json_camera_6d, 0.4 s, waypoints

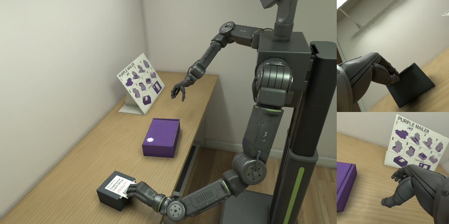R 56 -82 1437, -13 96 26, -79 -26 56, 59, tips 13 3 104, 18 75 106, 3 76 105, -10 76 102, -24 78 91. L -138 306 949, -72 25 64, 50 84 24, 1, tips 12 -30 105, 18 -43 106, 3 -44 105, -10 -45 102, -23 -44 92. Base. Camera 1629, -7 -85 -53
{"right": {"position": [0.056, -0.082, 1.437], "rotation": [-0.606, 0.134, -0.784, -0.785, -0.261, 0.562], "gripper": 0.059, "thumb": [0.013, 0.003, 0.104], "index": [0.018, 0.075, 0.106], "middle": [0.003, 0.076, 0.105], "ring": [-0.010, 0.076, 0.102], "little": [-0.024, 0.078, 0.091]}, "left": {"position": [-0.138, 0.306, 0.949], "rotation": [0.478, -0.489, 0.729, 0.496, 0.836, 0.236], "gripper": 0.001, "thumb": [0.012, -0.030, 0.105], "index": [0.018, -0.043, 0.106], "middle": [0.003, -0.044, 0.105], "ring": [-0.010, -0.045, 0.102], "little": [-0.023, -0.044, 0.092]}, "base": [0.000, 0.000, 0.000]}

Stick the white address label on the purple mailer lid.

{"right": {"position": [0.055, -0.082, 1.437], "rotation": [-0.606, 0.133, -0.785, -0.785, -0.260, 0.562], "gripper": 0.060, "thumb": [0.013, 0.003, 0.104], "index": [0.018, 0.075, 0.106], "middle": [0.004, 0.076, 0.105], "ring": [-0.010, 0.076, 0.102], "little": [-0.024, 0.078, 0.091]}, "left": {"position": [-0.139, 0.306, 0.949], "rotation": [0.478, -0.490, 0.729, 0.497, 0.835, 0.235], "gripper": 0.000, "thumb": [0.019, -0.073, 0.074], "index": [0.016, -0.019, 0.090], "middle": [0.004, -0.030, 0.098], "ring": [-0.009, -0.034, 0.099], "little": [-0.023, -0.040, 0.092]}, "base": [0.000, 0.000, 0.000]}
